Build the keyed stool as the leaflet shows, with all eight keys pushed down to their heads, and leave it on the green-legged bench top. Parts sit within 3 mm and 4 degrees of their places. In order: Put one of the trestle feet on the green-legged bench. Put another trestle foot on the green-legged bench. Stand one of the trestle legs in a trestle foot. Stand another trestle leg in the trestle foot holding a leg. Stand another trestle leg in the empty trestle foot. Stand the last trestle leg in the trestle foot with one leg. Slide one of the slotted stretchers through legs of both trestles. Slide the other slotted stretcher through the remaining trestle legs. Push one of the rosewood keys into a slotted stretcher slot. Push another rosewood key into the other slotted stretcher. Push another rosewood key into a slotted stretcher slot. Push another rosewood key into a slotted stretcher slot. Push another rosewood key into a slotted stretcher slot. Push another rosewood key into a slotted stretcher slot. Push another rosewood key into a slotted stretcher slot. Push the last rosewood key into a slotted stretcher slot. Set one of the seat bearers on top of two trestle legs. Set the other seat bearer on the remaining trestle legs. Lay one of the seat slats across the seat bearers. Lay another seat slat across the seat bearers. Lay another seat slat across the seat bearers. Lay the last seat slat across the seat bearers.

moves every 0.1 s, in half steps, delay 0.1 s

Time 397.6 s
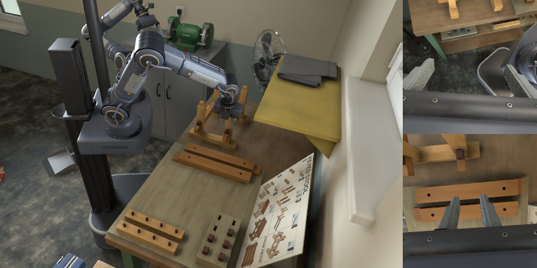C538 R540678489510597523592500462031e467585460 L447641634547579461436500423110e357640645

R480530385485500507500
R486528383484500505500
R492528381484500505500
R496528383485500507500
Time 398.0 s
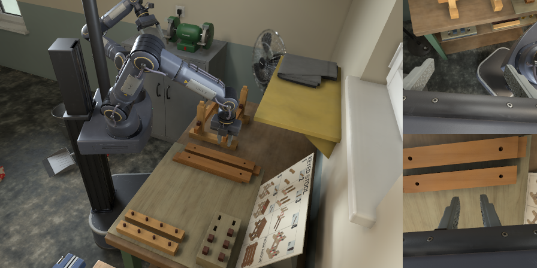C538 R536685463505599511592500462031e466586454 L447641634547579461436500423110e357640645

R496526383487500506500e517518486
R497526384487500506500
R498526382487500506500
R498526382485500504500
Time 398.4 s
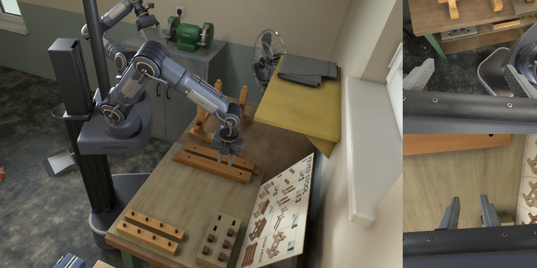C538 R536690442501600503592501462031e469589452 L447641634547579461436500423110e357640645

R498526382485500504500
R498524382485500504500
R497524384487500506500
R497524384487500506500
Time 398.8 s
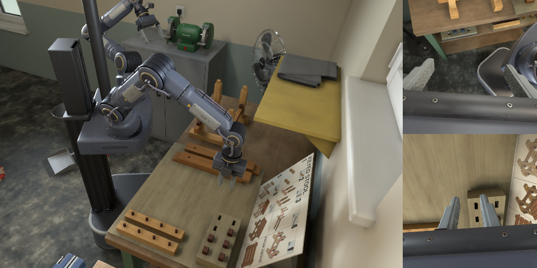C538 R535696418497600493593500462031e474596447 L447641634547579461436500423110e357640645

R497526384485500504500
R497524384485500504500
R496524383484500505500
R498524386485500504500
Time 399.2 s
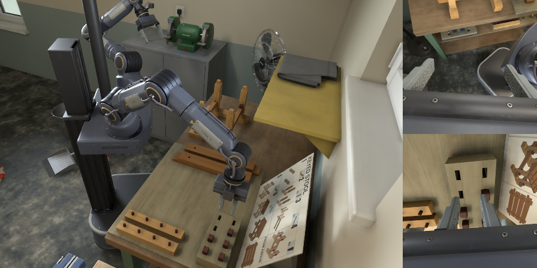C538 R535701394493598484593500462031e479606440 L447641634547579461436500423110e357640645

R499520406488500504500
R498514427490500503500
R498506463
R500500487
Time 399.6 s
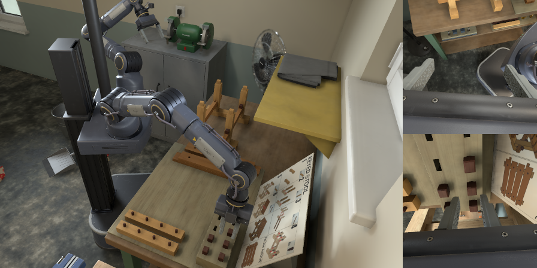C538 R535705376490597477593501462031e483619434 L447641634547579461436500423110e357640645

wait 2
R498500501
hold
R498510501
R501532502
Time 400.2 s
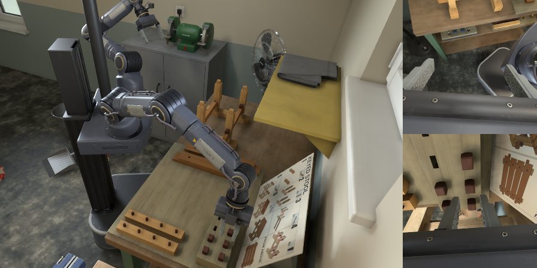C538 R535705376490597476593500462031e483620434 L447641634547579461436500423110e357640645

R500550503
R501554502
R498540501
R498520501
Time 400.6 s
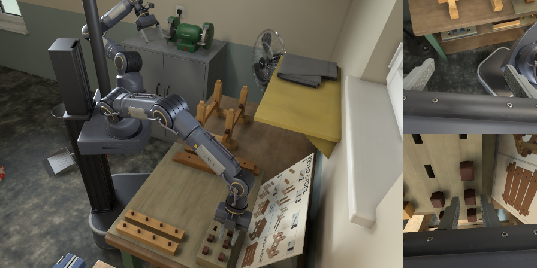C538 R535714376490597476593500462031e485624433 L447641634547579461436500423110e357640645

hold
hold
R500498500500500500469
hold
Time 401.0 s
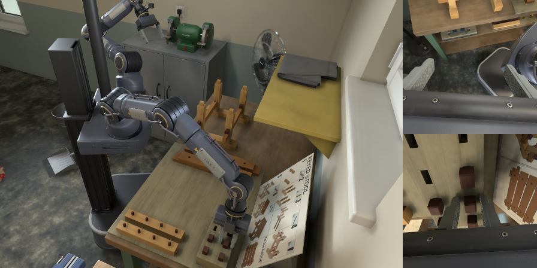C538 R535716376490597476593500462031e485625433 L447641634547579461436500423110e357640645

R498498501
hold
hold
hold
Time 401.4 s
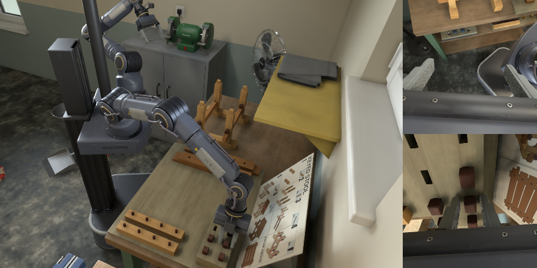C538 R535716376490597476593500462025e485625433 L447641634547579461436500423110e357640645

hold
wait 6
R500498503
hold
hold
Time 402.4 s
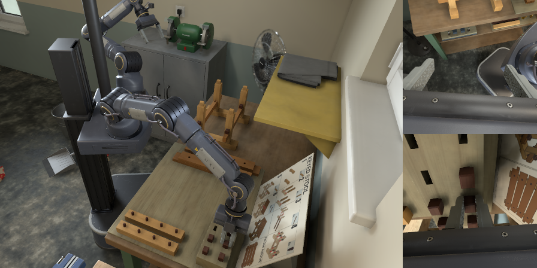C538 R535716376490597476593500462017e485625433 L447641634547579461436500423110e357640645

R498468501
R498434501
R498402510502504499500
R495398522502510499500
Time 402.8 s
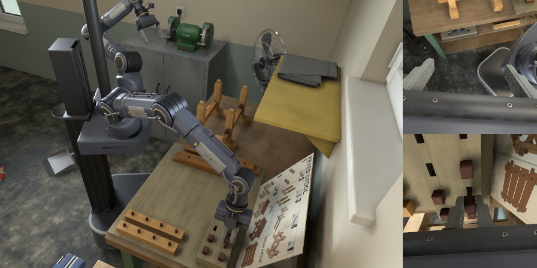C538 R535708376490597476592500462017e484622434 L447641634547579461436500423110e357640645

R492416547505522496500
R486450572508534494500
R485466587508540491500
R485468587508540491500
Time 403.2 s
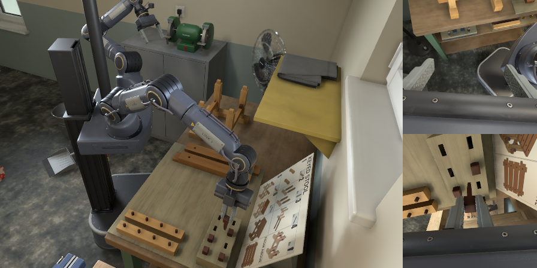C538 R533693390491598482582497443017e479606441 L447641634547579461436500423110e357640645

R485466587509540493500
R485466584509540493500
R486466585508540494500
R486466585508540491500
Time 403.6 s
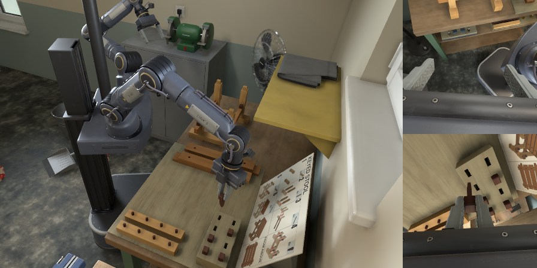C538 R531687405492599489565497424017e474597445 L447641634547579461436500423110e357640645

R486468585508540491500
R485466587508540491500
R486468585509540493500
R486466585509540493500
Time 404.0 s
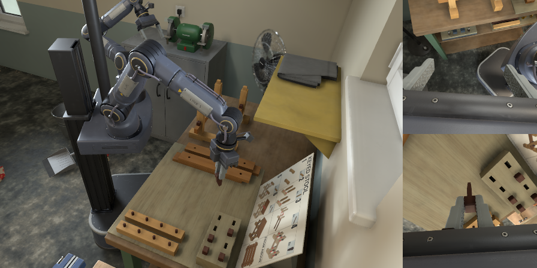C538 R528680423497600496541498409017e467588452 L447641634547579461436500423110e357640645

R488466584509540493500
R488466584509540493500
R488468584508540491500
R489466586508540491500
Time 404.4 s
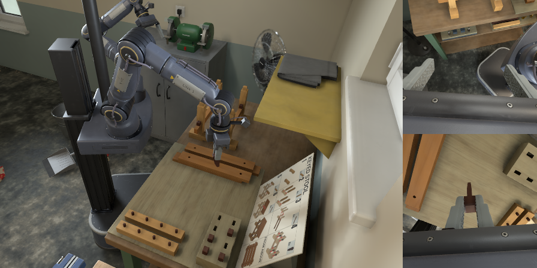C538 R526673443503600502510502401017e455580458 L447641634547579461436500423110e357640645

R488466584509540493500
R488466584509540493500
R488468581508540491500
R488466584508540491500
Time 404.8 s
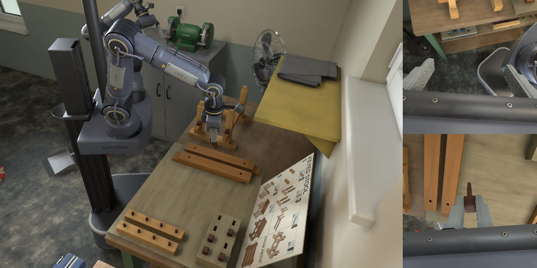C538 R523666460511599506482508402017e446576460 L447641634547579461436500423110e357640645

R488466581508540491500
R489466583509540493500
R488470581509540493500
R491472584509540493500
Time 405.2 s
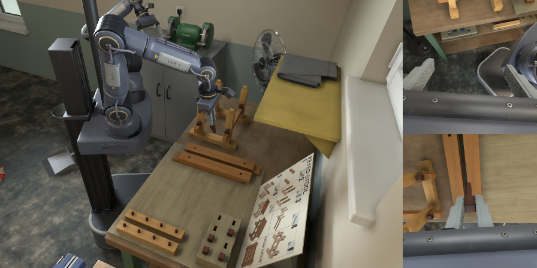C538 R521660475517598507459514410017e440575461 L447641634547579461436500423110e357640645

R493480585509540495500
R499488585510540500500
R503502587512540503500
R507514589515540506500
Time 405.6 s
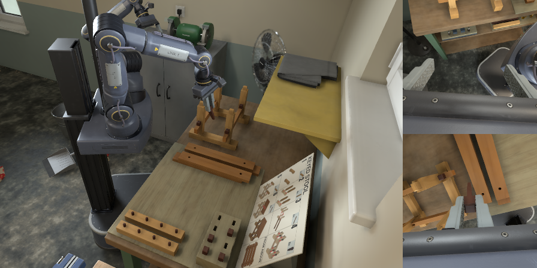C538 R520656493522597508436520426017e438574461 L447641634547579461436500423110e357640645

R512524588515538509500
R514532588516538510500
R516534587516536510500
R514534588517536512500
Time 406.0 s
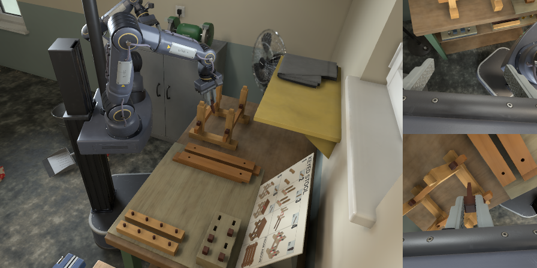C538 R523662511518598512417522449017e448574467 L447641635547579461436500423110e357640645

R514534588517536512500
R514534588517538512500
R516534590516538510500
R514536591514538512500
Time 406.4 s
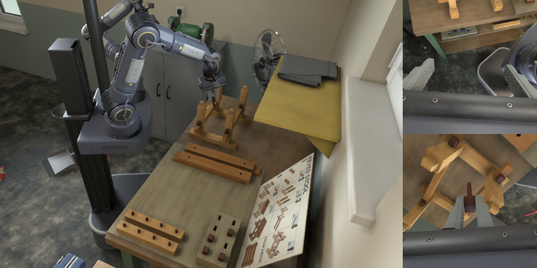C538 R527670532514597519404518478017e462577480 L447641635547579461436500423110e357640645

R511536594514538512500
R509538598512538511500
R506540597509538511500
R503542600506540511500
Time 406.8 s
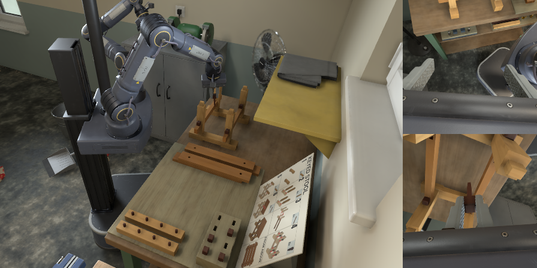C538 R529677549511597523401511502017e469580490 L447641635547579461436500423110e357640645

R502542601506540511500
R502538598506538511500
R502534583505532509500
R500526567503526507500
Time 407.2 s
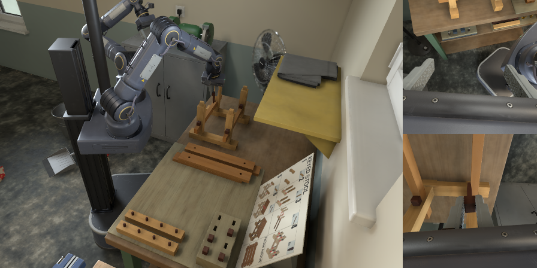C538 R529685570510597524405502530017e474587508 L447641635547579461436500423110e357640645

R500514536502514503500
hold
R499498498
hold
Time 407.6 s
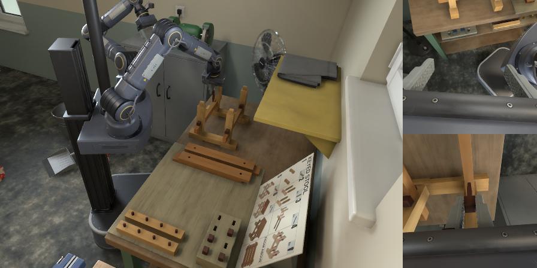C538 R530688577510597524407500538017e476591517 L447641635547579461436500423110e357640645

hold
hold
R498498497
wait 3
R507502515
R515504532
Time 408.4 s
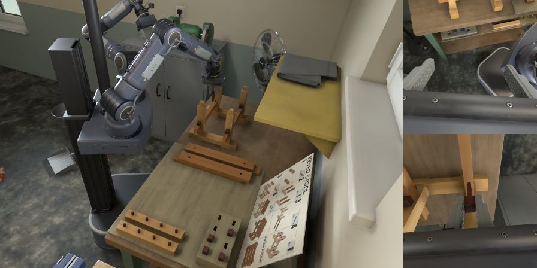C538 R530688577510597524407500538017e476591516 L447641635547579461436500423110e357640645

R517510540
R514514537
R509520521
R502524506
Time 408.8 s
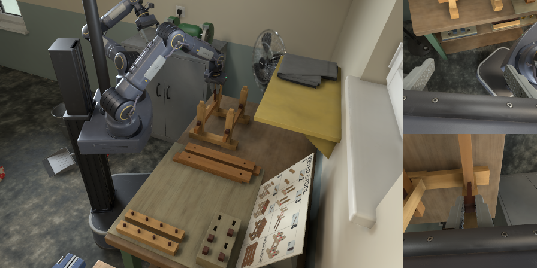C538 R533691585509597524407500538017e479597523 L447641635547579461436500423110e357640645

R502528499
R500530500
R500530500
R498528501
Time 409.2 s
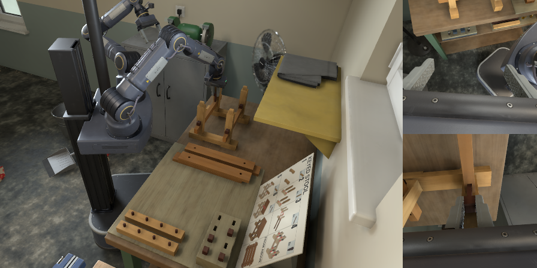C538 R534696585509597524407500538017e480599524 L447641635547579461436500423110e357640645

R499528498
R499526498
R499524498
R498524497
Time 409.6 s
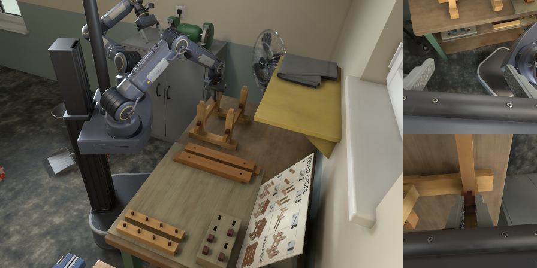C538 R534702586510597524407500538017e481602526 L447641635547579461436500423110e357640645

R498514497
hold
hold
R499504498500502500511
hold
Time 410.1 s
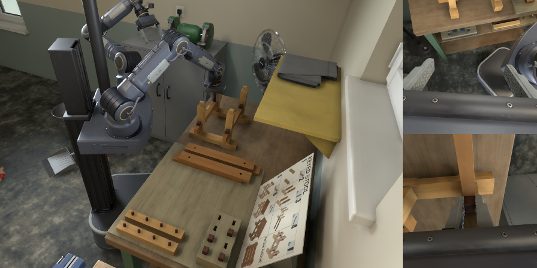C538 R534705586510597524407500538017e482603527 L447641635547579461436500423110e357640645

hold
hold
hold
hold
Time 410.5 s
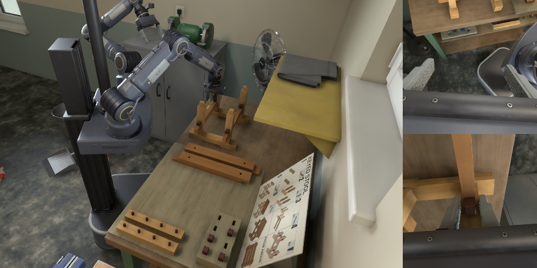C538 R534706586510597524408500538028e482603527 L447641635547579461436500423110e357640645

R495488491
R493474482
R491462476
R488462476
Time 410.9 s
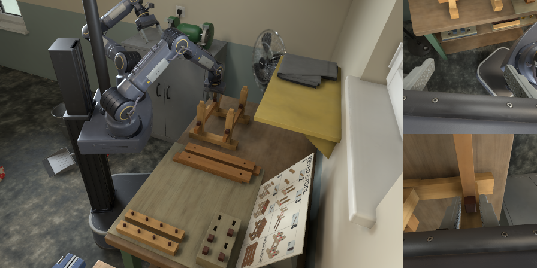C538 R533702583510597524408500539028e481600524 L447641635547579461436500423110e357640645

R491472482
R495486491
hold
R499498498
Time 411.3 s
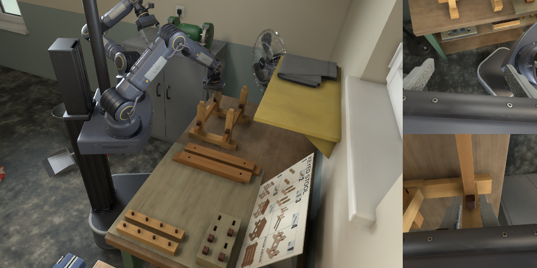C538 R532698581510597524408500538028e479597522 L447641635547579461436500423110e357640645

hold
R498494481500494500503e508496478
R497486454500482500500e511484453
R494476423500472500500
R491470402500464500500
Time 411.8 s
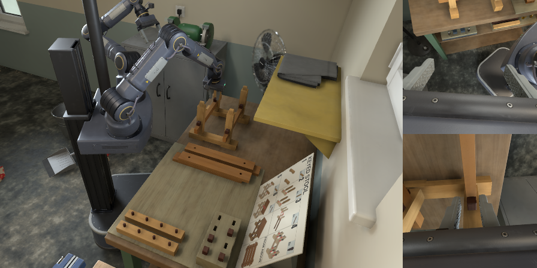C538 R532697577509597524406500534031e480596518 L447641635547579461436500423110e357640645

R489468391500460500500
R490468385501458502500
R491468387501458502500
R490468385498458501500
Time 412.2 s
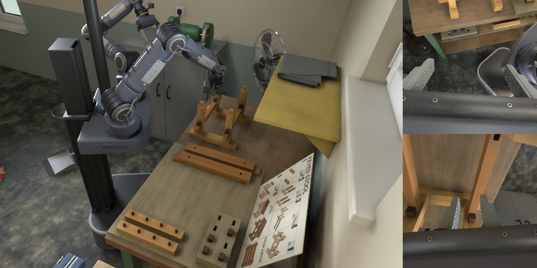C538 R530691557502596526400500507031e480589499 L447641635547579461436500423110e357640645

R489470391498458501500
R489474393500458500500
R490482398500458500500
R491488405500458500500
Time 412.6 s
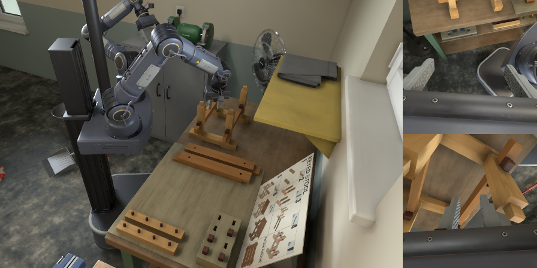C538 R528685535494597526402500478031e477586482 L447641635547579461436500423110e357640645

R493496414498458501500
R492502419498458501500e498508456
R493504424500458500500
R491506425500458500500
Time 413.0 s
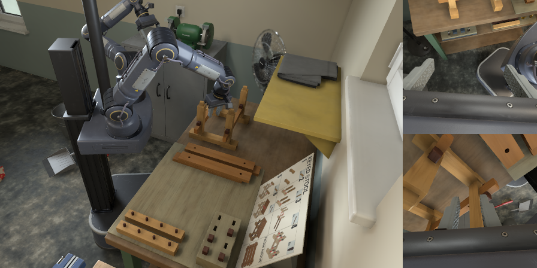C538 R527684517487597522413500450031e475586472 L447641635547579461436500423110e357640645

R491506428500458500500
R491508428500458500500
R493508427500458500500
R494508425500460500500
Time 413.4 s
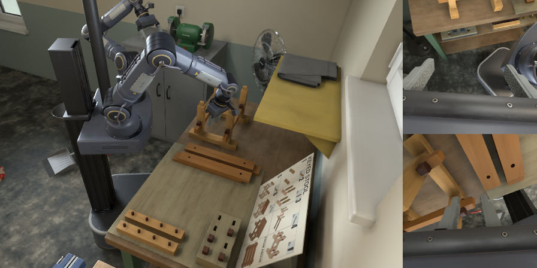C538 R525685502481597518432500427031e475587465 L447641635547579461436500423110e357640645

R493508424500458500500
R492508419500458500500
R491510415498458501500
R493512408497460500500
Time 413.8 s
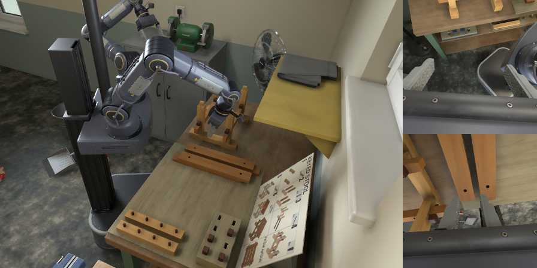C538 R524687487477596512456501410031e474589460 L447641634547579461436500423110e357640645

R491514402499458498500
R493514398500458500500
R492516394500458500500
R493516393500458500500
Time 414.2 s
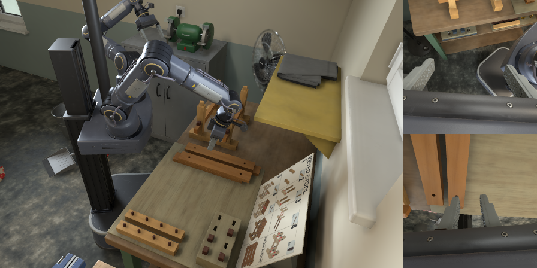C538 R522690465474597504488500401031e472591453 L447641634547579461436500423110e357640645

R492516394500458500500
R492516394500458500500
R491516392499458498500
R492514394499458498500
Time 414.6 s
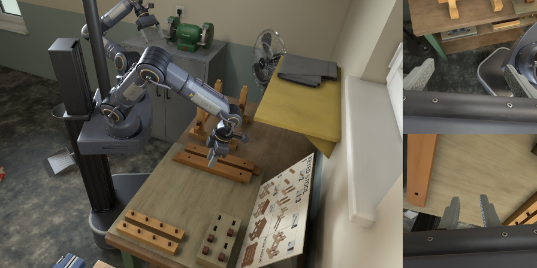C538 R521693446474597497514501401031e471593449 L447641634547579461436500423110e357640645

R492514394499458498500e493518465
R495516394498458501500
R495516394500458500500
R494516397499460498500
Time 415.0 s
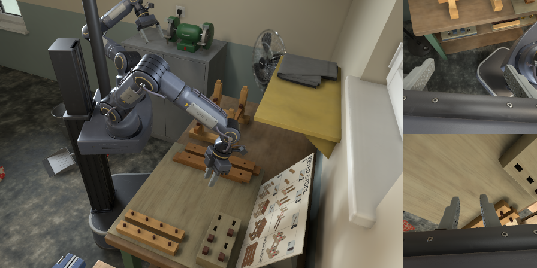C538 R520697424476597490542501409031e470596442 L447641634547579461436500423110e357640645

R493514395499460498500
R493514395499458498500
R493516395500458500500
R495516394500458500500
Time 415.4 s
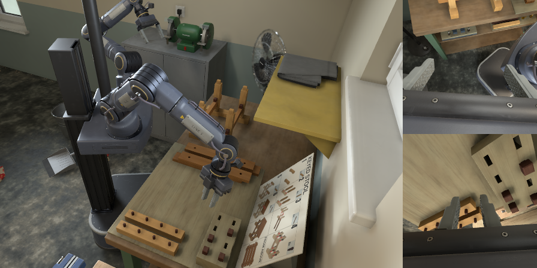C538 R519700402481597484566501425031e469601436 L447641634547579461436500423110e357640645

R495516394499458498500
R496514396499458498500
R495514407499462498500
R496512424500468500500
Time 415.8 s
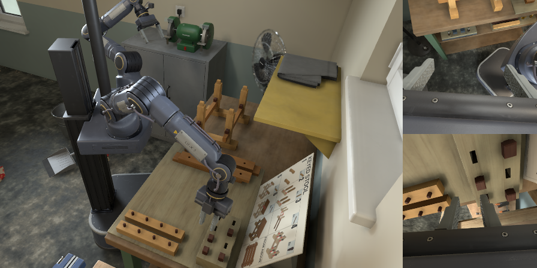C538 R518703381486597479585501448031e467608428 L447641634547579461436500423110e357640645

R498506450499478498500
R500502477
hold
hold
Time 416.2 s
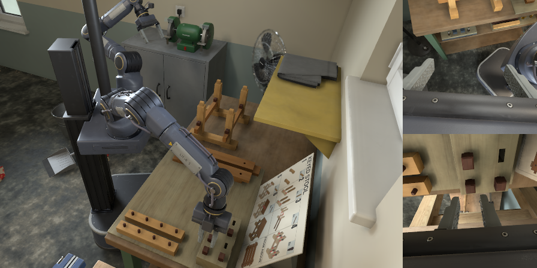C538 R517705370490597477593500462031e466613424 L447641634547579461436500423110e357640645

R498498501
hold
R500498503
R501498504
hold
